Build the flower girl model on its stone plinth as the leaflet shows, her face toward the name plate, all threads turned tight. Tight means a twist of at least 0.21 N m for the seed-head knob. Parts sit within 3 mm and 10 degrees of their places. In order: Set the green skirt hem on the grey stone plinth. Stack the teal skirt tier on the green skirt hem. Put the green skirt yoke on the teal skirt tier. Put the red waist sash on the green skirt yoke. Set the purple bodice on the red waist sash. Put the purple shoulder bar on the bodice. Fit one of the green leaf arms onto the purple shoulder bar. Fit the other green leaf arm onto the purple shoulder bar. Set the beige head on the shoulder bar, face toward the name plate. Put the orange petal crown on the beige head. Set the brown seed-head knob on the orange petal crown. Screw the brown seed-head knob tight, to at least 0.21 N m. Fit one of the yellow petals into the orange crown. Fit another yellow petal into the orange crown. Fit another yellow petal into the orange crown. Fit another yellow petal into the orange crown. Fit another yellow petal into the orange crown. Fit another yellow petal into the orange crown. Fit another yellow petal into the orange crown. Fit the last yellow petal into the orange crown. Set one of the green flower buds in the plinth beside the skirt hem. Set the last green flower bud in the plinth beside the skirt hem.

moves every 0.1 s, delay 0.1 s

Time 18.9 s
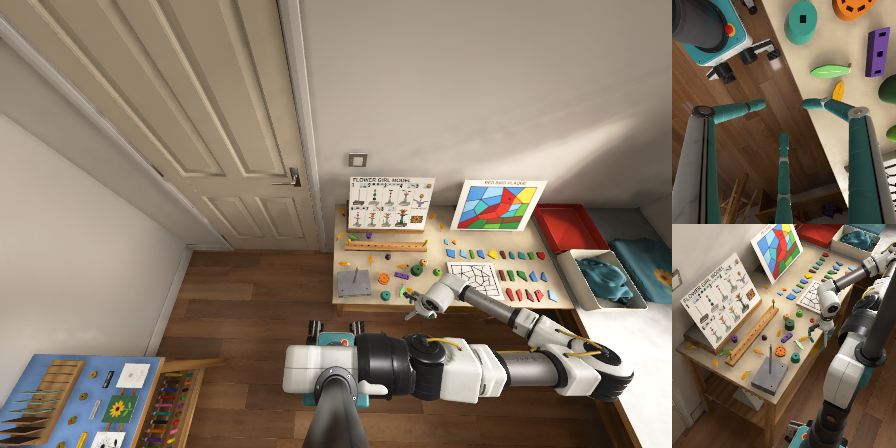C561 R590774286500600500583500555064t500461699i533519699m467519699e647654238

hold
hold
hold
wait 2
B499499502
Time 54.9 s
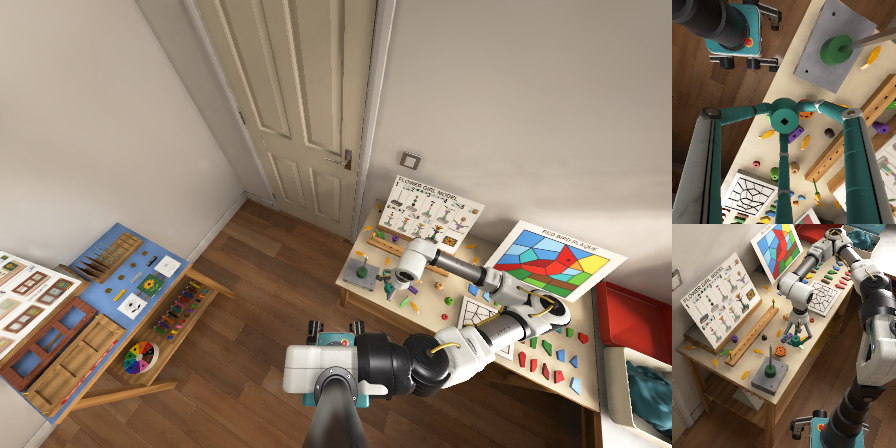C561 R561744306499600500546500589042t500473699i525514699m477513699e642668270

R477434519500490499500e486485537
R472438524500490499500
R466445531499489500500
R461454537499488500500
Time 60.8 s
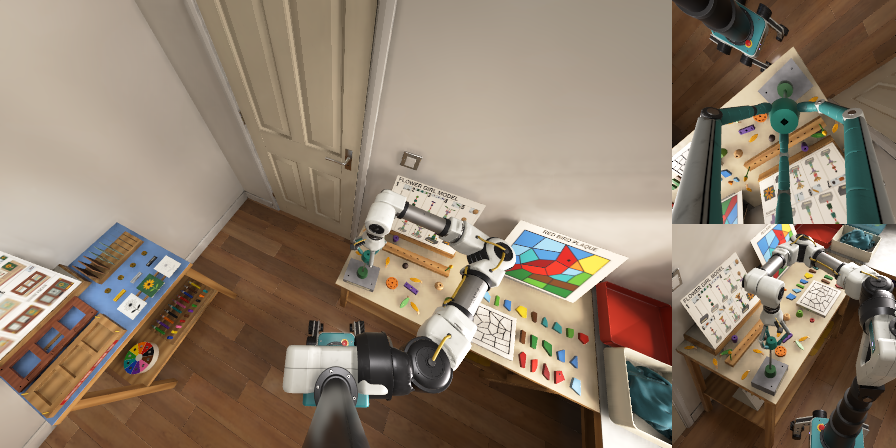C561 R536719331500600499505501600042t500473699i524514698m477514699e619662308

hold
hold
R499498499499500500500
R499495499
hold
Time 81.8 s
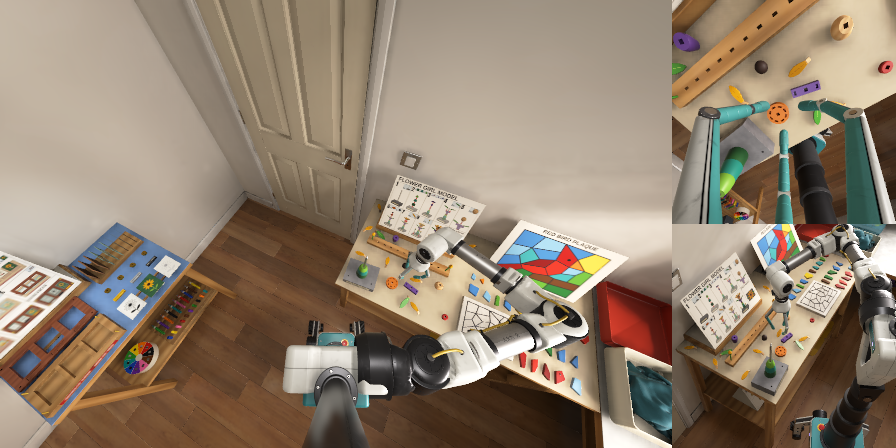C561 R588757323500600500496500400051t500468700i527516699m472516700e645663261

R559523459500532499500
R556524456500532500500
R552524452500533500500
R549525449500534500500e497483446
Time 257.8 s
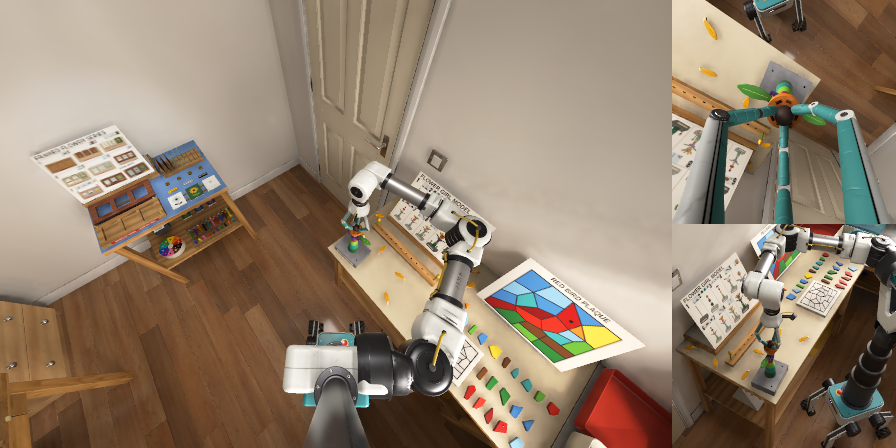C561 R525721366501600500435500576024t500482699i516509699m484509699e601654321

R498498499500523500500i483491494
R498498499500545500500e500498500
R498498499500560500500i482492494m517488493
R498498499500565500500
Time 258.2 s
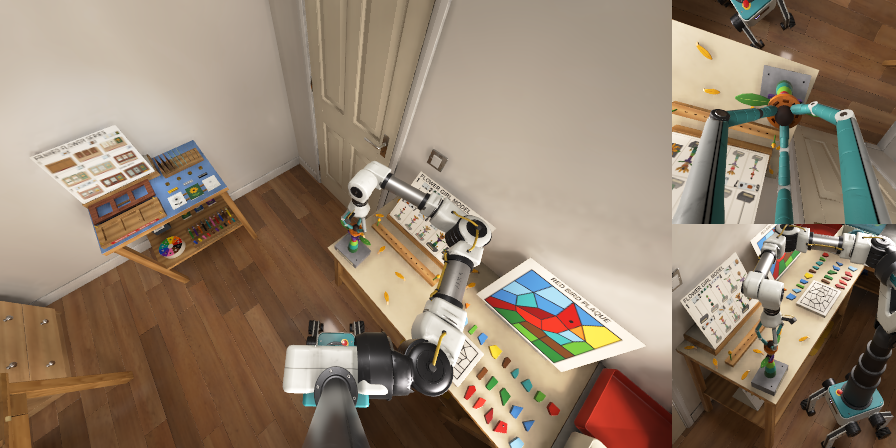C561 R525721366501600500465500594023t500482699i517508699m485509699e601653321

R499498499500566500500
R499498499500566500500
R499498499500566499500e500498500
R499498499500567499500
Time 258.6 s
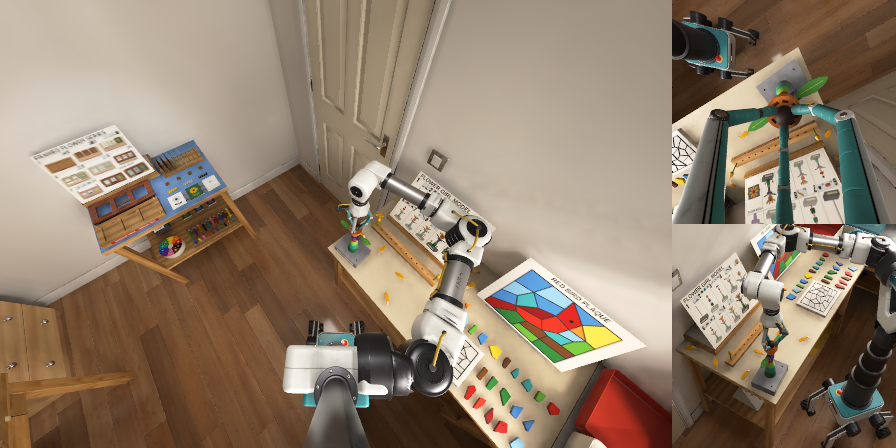C561 R525721366500600500544500590023t500483699i516509699m485509699e601653321

R499498499500567500500
R499498499500567500500
R499498499500567500500
R499498499500565500500e503496498
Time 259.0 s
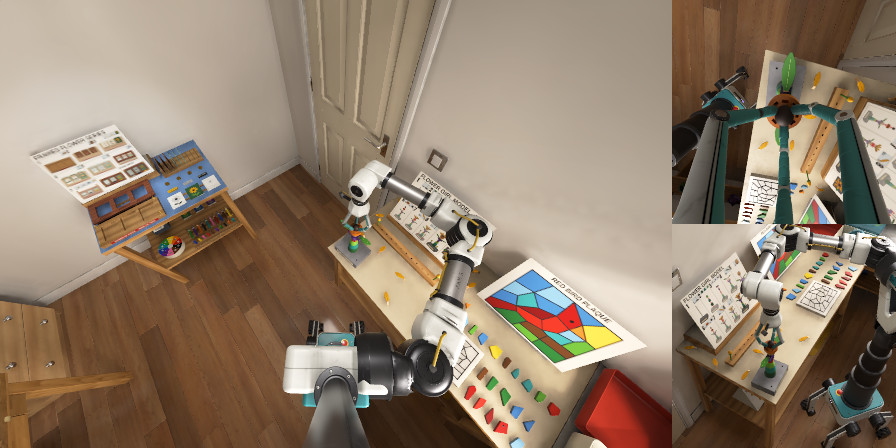C561 R525720366500600499596500529023t500483699i516509699m485509699e601652321

R499498499500554500500
R499498499500543500500
R499498498500535500500
R499498498500532500500
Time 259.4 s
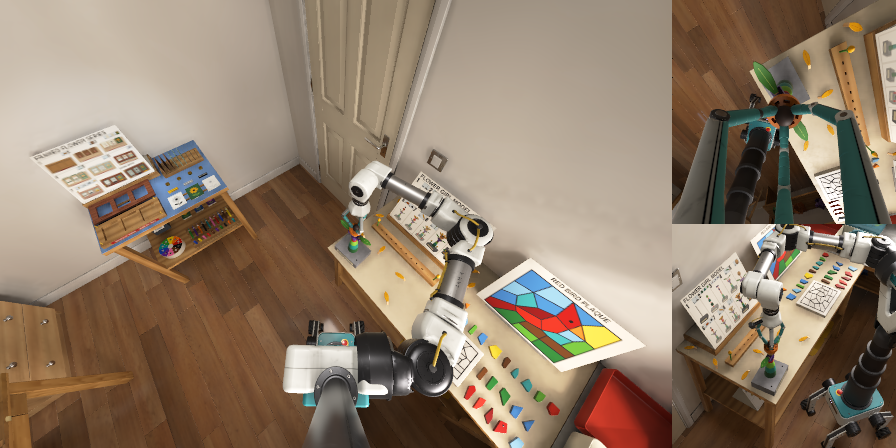C561 R525721366499600499594500466023t500483699i516509699m485509699e601652321

R499498498500531499500
R499498499500531499500t500514496i481493494m517487493
R499498499500531500500
R499498498500531500500
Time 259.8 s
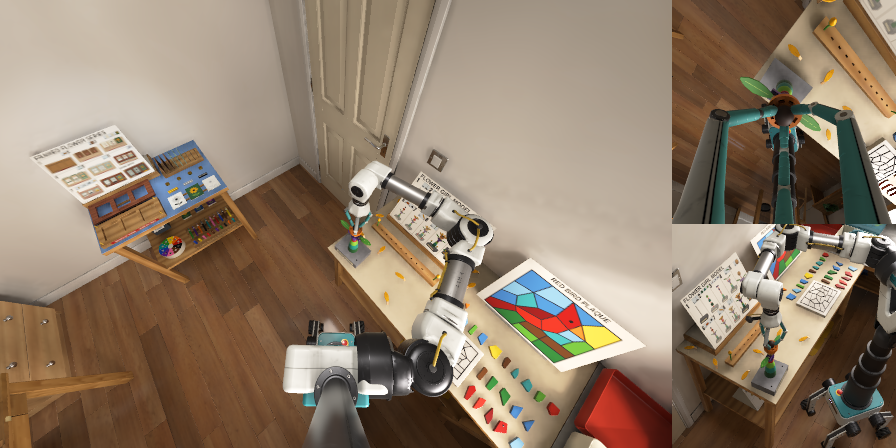C561 R525721366500600499574500433023t500483699i516509699m485509699e601652321

R499498498500530500500
R499498498500529500500
R499498498500520500500
hold
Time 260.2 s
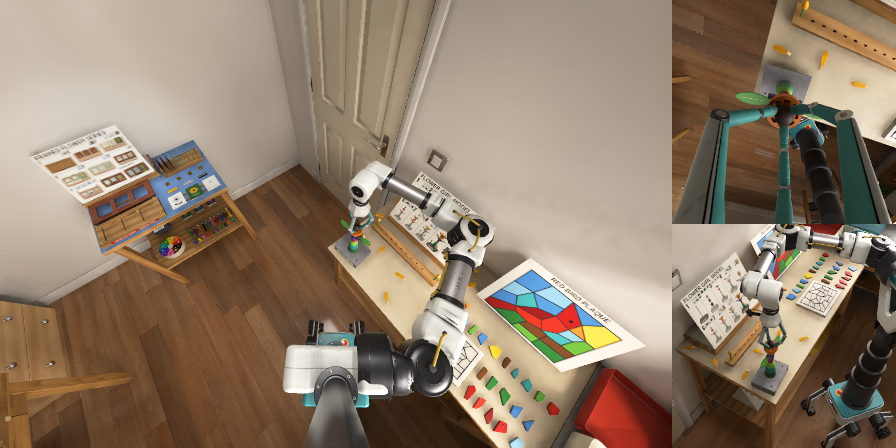C561 R525721366499600499545500411023t500483699i516509699m485509699e602652321

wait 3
Rt500507498i490496497m509493497
Rt500501500i500500501m501500500
Rt500499500i501501500m499500500
Rt500499500i501501500m499501500
Rt500499499i501501499m498501499
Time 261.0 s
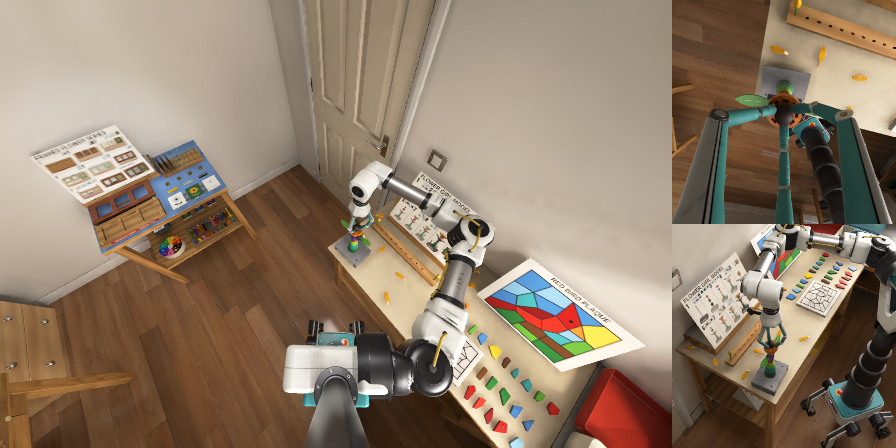C561 R525721366499600499541500409027t500480699i518510699m483510699e602652321

Rt500498500i502502500m498501500
Rt500497500i502502500m497501500
Ri501501500m498501500
Rt500498500i501501500m498501500
hold
Rt500499500
hold
R499499499500493500500
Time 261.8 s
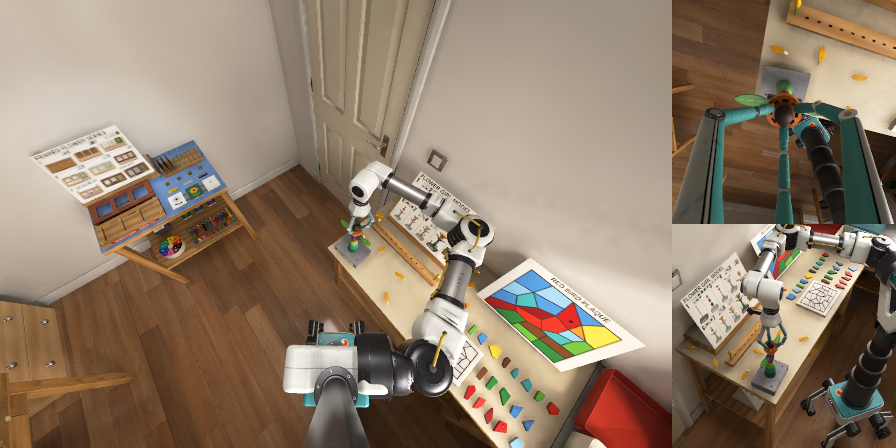C561 R525721366499600499541500409035t500476699i521512699m479512699e602652321

R499498499500480500500
R499498499500476500500
R498498499500483500500
R498499499
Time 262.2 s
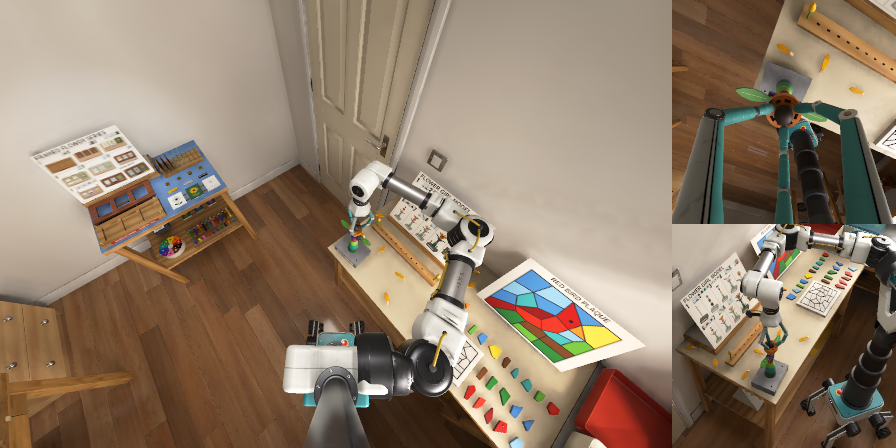C561 R525721366499600499559500419035t500476699i521512699m479512699e602652321

hold
hold
Rt500502500i498499500m502499500
R500500499t500504500i496498500m504498500
Rt500504500
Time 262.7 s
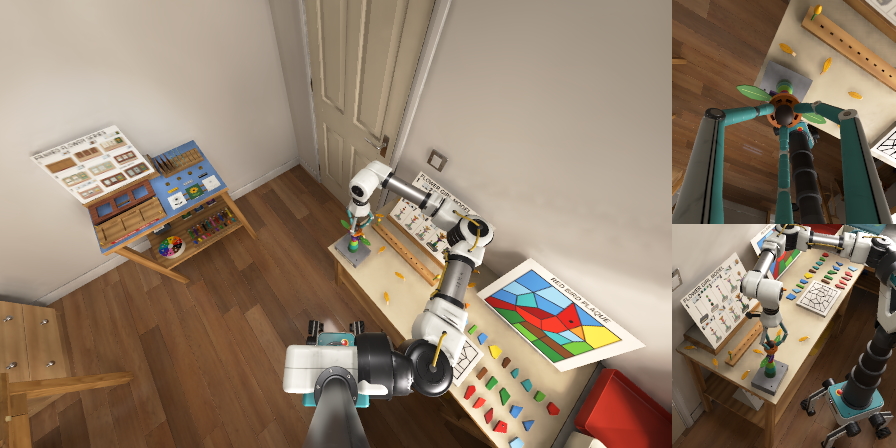C561 R525721366499600499561500421033t500477699i520511699m480511699e601652321

Rt500504500i497498500m504498500
R499499499i497498499m503498499
Rt500508497i490494496m511494496
Rt500514495i483490493m517490493
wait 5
R500498499
hold
hold
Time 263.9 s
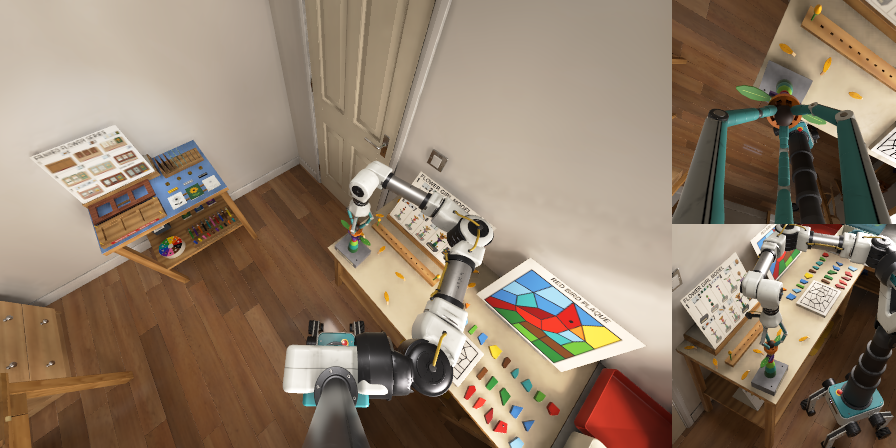C561 R525721366499600499561500421024t500481698i515509698m484509698e602652321

R500498499501507500500t500515495i481489493m520489492
R500498499501515500500t500517494i478488491m523487491
R500498499500520500500t500518494i477487491m524486490
R499498499500521499500i477488491
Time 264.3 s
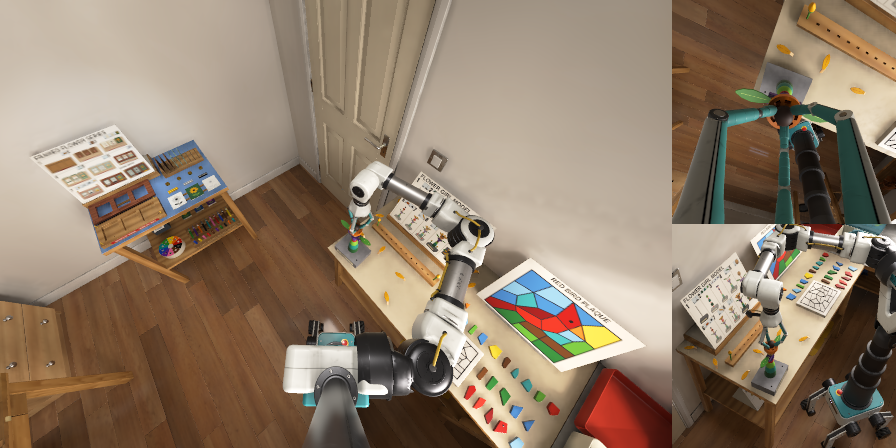C561 R526721366499600500552500415023t500482698i515508698m485510698e602652321

R499498499500521499500t500511497i484494495m516489494
R499498499500522500500i484496495m515487494
R499498499500522500500t500513496i480496494m517484493
R499498499500522500500t500515495i477495492m519481491
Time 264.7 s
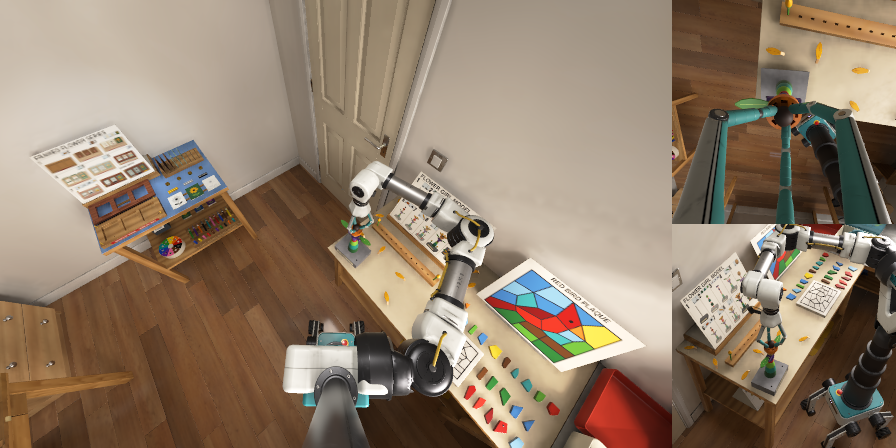C561 R526721366499600500528500404023t500482698i516506698m486512699e602652321

R499498499500521500500t500517494i475494491m522479489
R498498499500520500500i475495491
R498498499500514500500i474496491m521478489
hold
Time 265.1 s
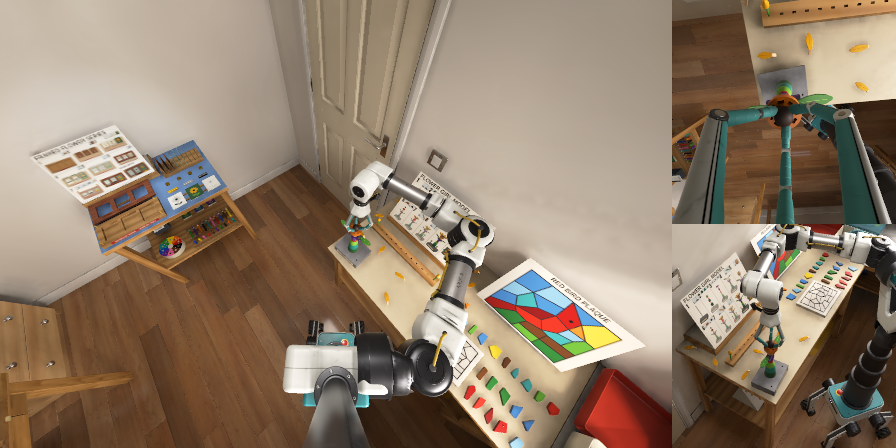C561 R525721366499600499503499400022t500483698i515506698m486512699e602652321

Re502495498
Ri473497491m520477489
hold
hold
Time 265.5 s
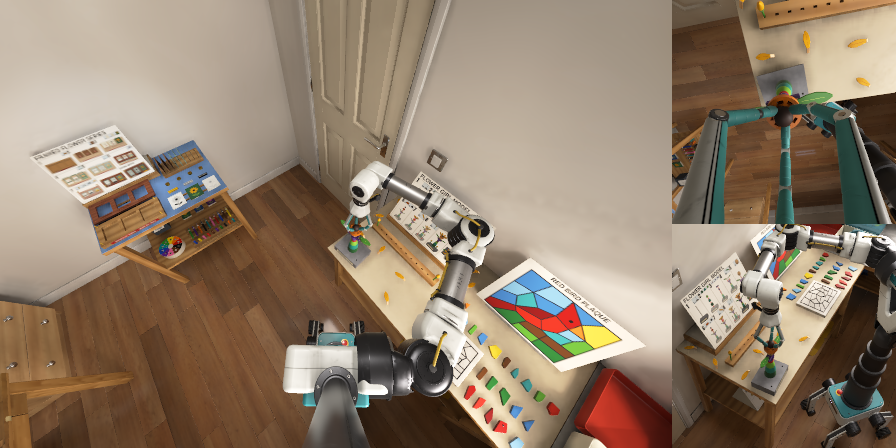C561 R525721366499600499500499400022t500483698i515506698m485511699e602652321

R498497499501508500500i473498491
R498497499501515500500m520476489
R498498499501514500500
R498498499500508500500
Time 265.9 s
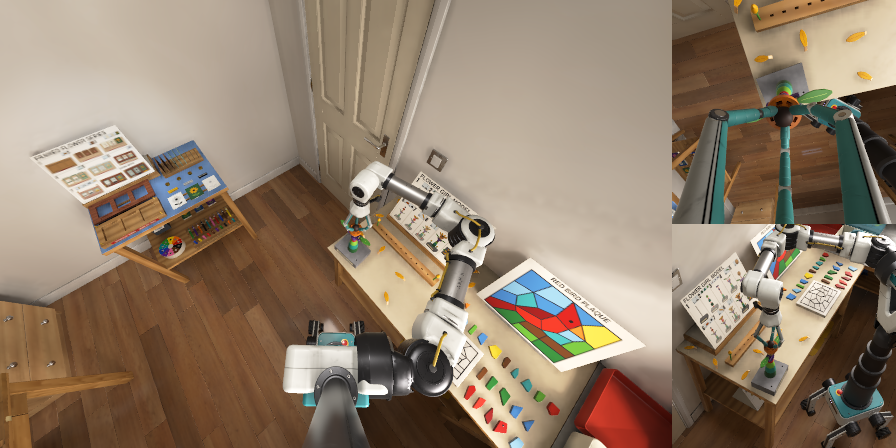C561 R525721366499600500490500401022t500483698i515507698m484511699e602652321

Rt500516495i473499491m520476489
hold
hold
R498497499500509500500
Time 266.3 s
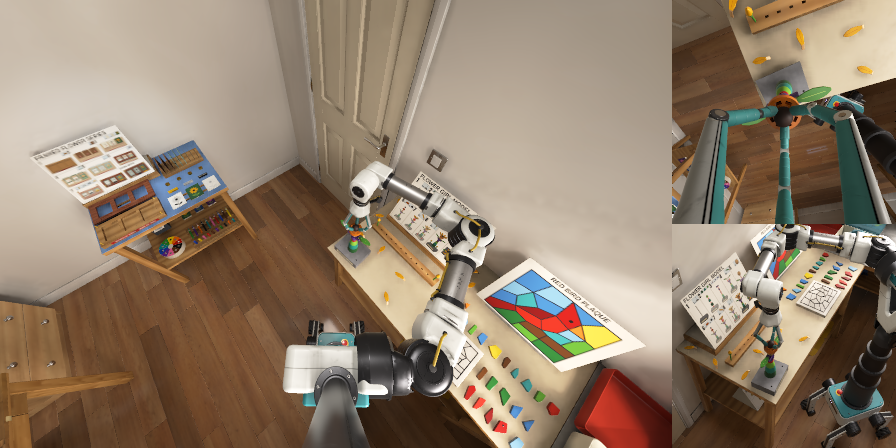C561 R525721366499600500486499401022t500483698i514508698m484511699e601652321

R498497499500515500500
R498498499501514500500
hold
Rt500515495i473500491m520475489
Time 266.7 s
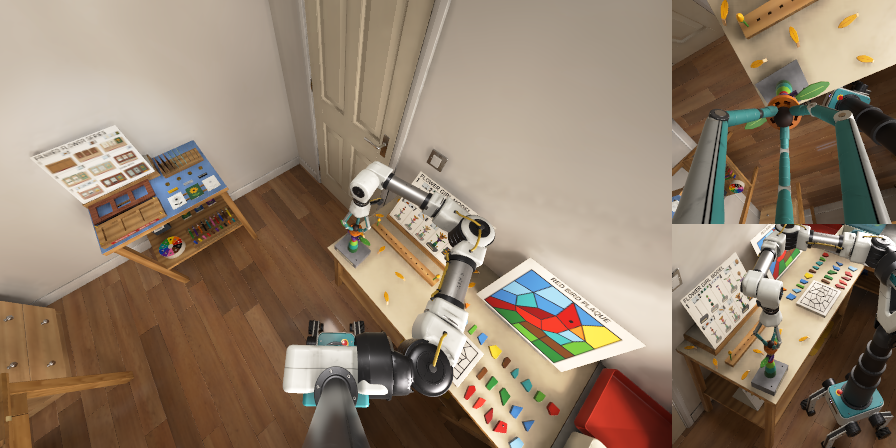C561 R525721366499600500472500404022t500483698i514508698m484511699e602652321

R497497500500501499500
hold
hold
R498498499500509500500
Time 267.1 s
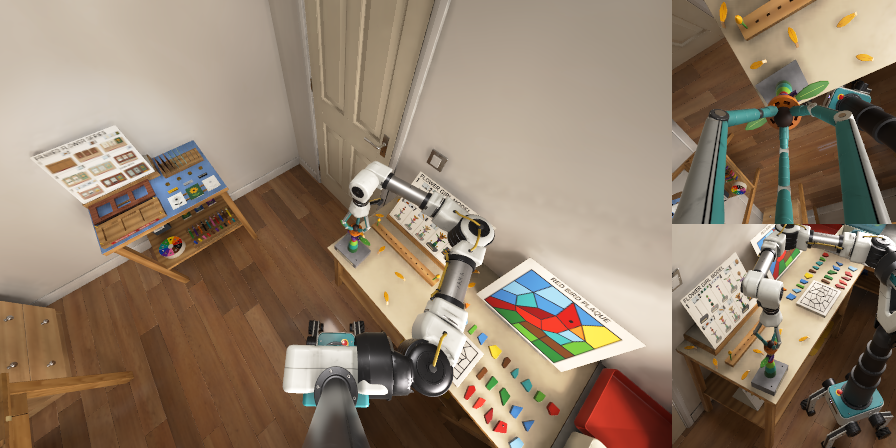C561 R525721366499600500471500404022t500483698i514508698m483510699e601651321

R498498499501515500500
R498498499501514500500
hold
hold
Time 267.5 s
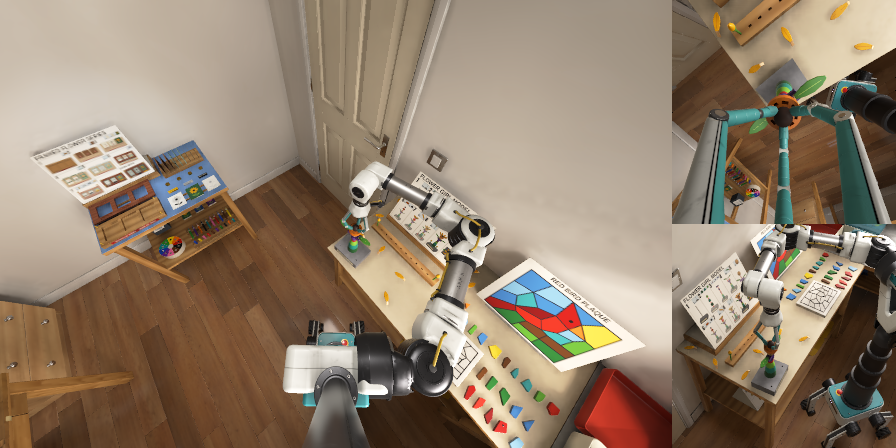C561 R525721366499600500459500409022t500483698i513508698m483509699e601652321

Ri474500491m522477488
hold
R497497500500502500500
R497497500500509500500
R497497500500515500500
R498497500500514500500
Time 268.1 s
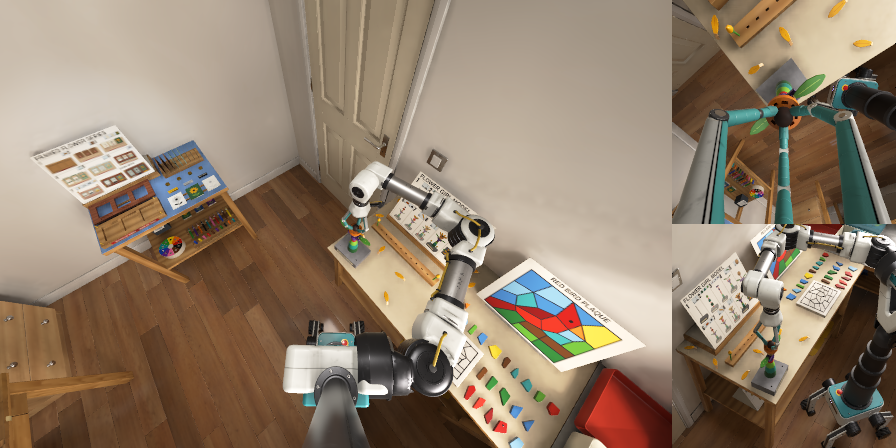C561 R525721366499600500455500411022t500483698i514509698m483509699e601652321

hold
hold
R498498500501501500500t500514496i475500492m523477488
hold
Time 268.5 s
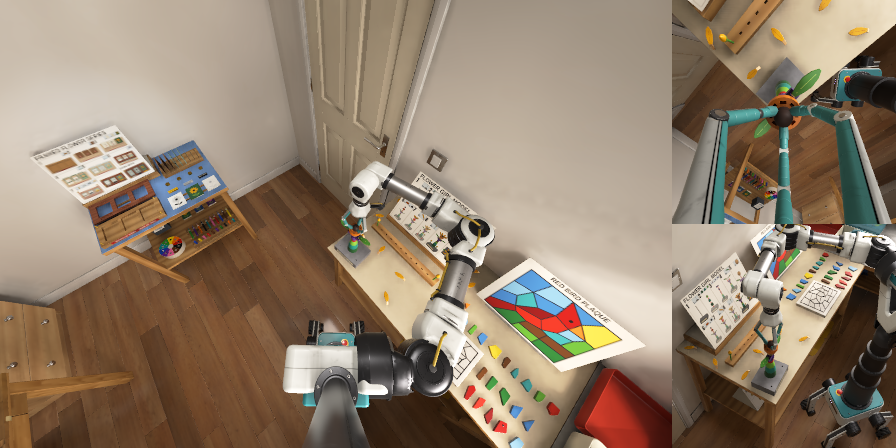C561 R525721366499600500445499416022t500483698i513509698m483509699e601652321

hold
R498498500500509500500
R498498500500515500500e501497500
R498498500500514500500
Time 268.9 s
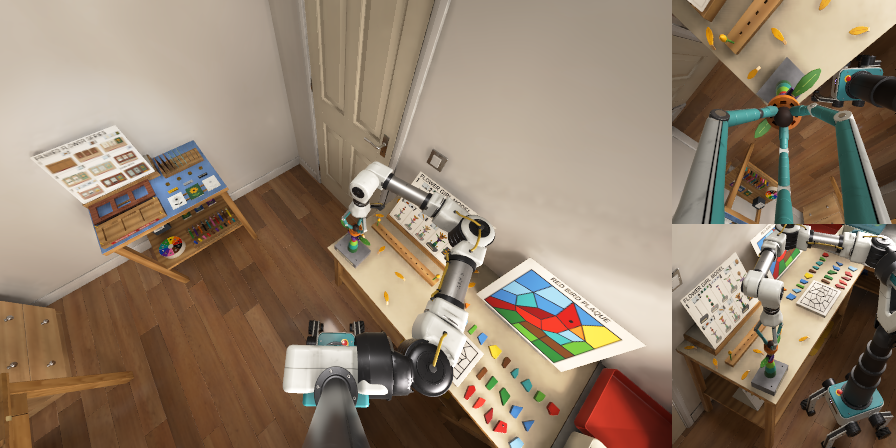C561 R525721366499600500443499418022t500483698i514508698m483510699e602652321

hold
hold
hold
R498497500501493500500
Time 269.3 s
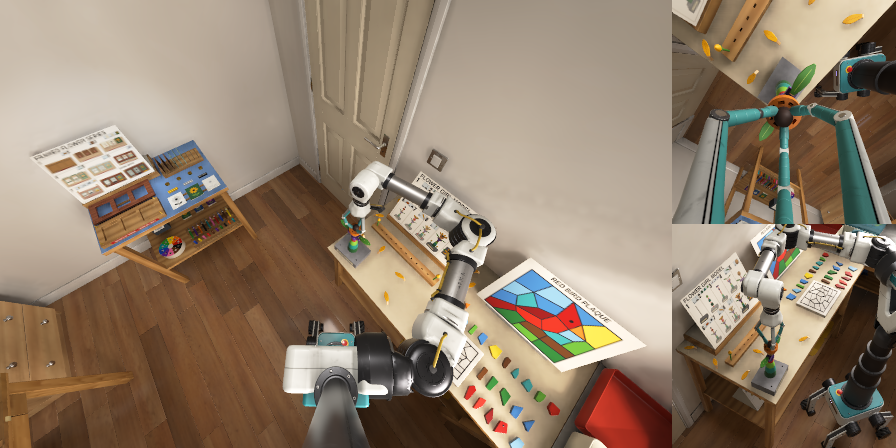C561 R525721366499600500434499425022t500483698i514508698m483510699e602650321

R498498500501486500500
R498498500501480500500
R498498500500479500500i476499492m524478487
R497498500500485500500
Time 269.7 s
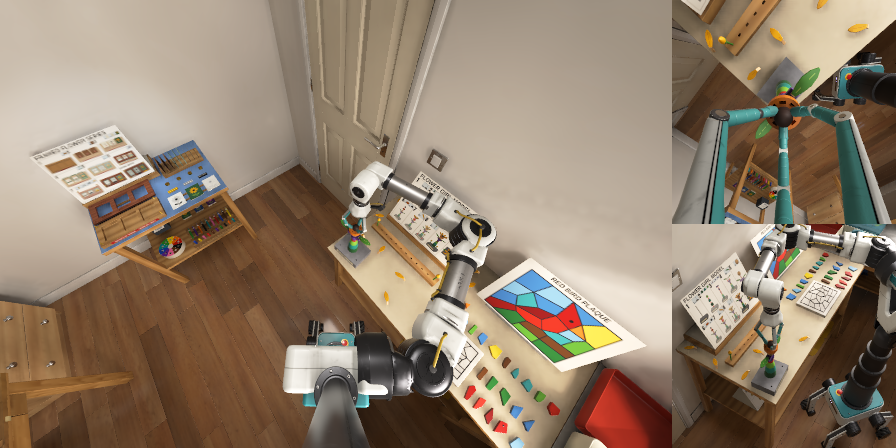C561 R525721366499600500445500416022t500483698i513510698m482508699e602651321

Rt499514495i479496492m526481487
Rt499514495i480494492m527483487
hold
Rt499513496i481493493m528484488
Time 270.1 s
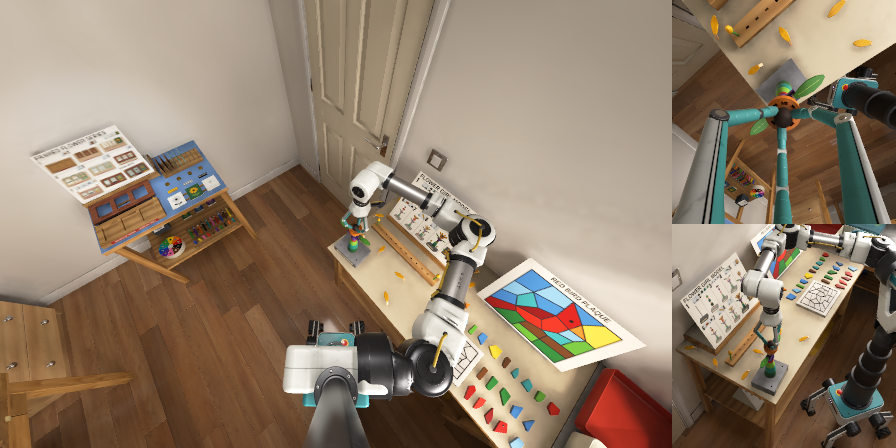C561 R525721366499600500457500410023t500483698i511512698m480507699e601651321

R498499499
Rt499513496i482492493m529484488
Rt499513496i482491493m529485488
Rt499513496m529485487
R499499499t499513496
Rt499513496i482491493m530486488
Rt499513496
Rt499513496i482490493
Rt499513496m530487487
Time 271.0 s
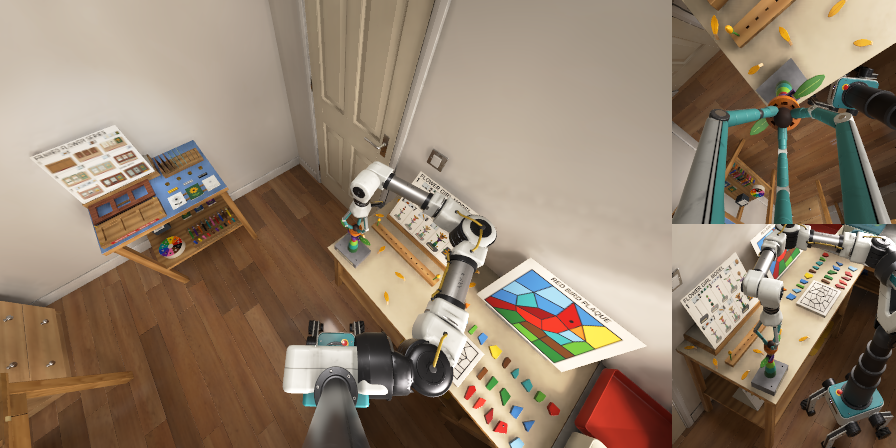C561 R526721366499600500456500410023t500483698i511511698m481508699e602651320

Rt499514496m531487487
Rt498514495i483489492m531488487
Rt498514495
Rt498514495
Rt499507498i490494496m518493494
R497498500t500501500i499499500m502499500
R497497500t500499500i501500500m499500500
Rt500499500i501501500m499501500
Rt500498500i501501500m498501500
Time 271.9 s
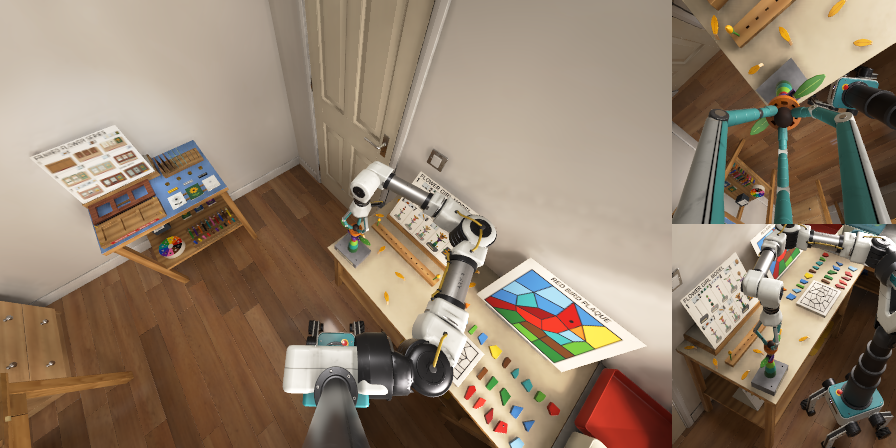C561 R526721366499600500456499410026t500482698i513512699m480509699e602651320

Rt500498500m498501500
Rt500498500i501500499m499500500
hold
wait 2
R499499499500494499500i499500500
